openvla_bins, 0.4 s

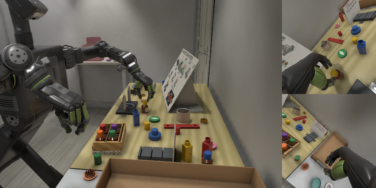R -187 95 600, 3 94 33, 100 -2 -3, 12, tips 15 33 125, 23 60 125, 6 60 126, -10 40 66, -21 39 60. L 19 17 1157, 4 94 35, -88 -13 46, 36, tips 15 -22 124, 24 -73 126, 6 -73 125, -10 -40 66, -22 -39 59. Base. Camera 1306, -3 -94 -33

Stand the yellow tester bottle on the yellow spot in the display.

128 128 128 128 128 128 32 128 128 128 128 128 128 128 128 128 128 128 128 128 128 128 128 129 128 128 128 128 95 128 128 128 128 128 128 128 128 128 128 128 128 128 128 128 128 128 128
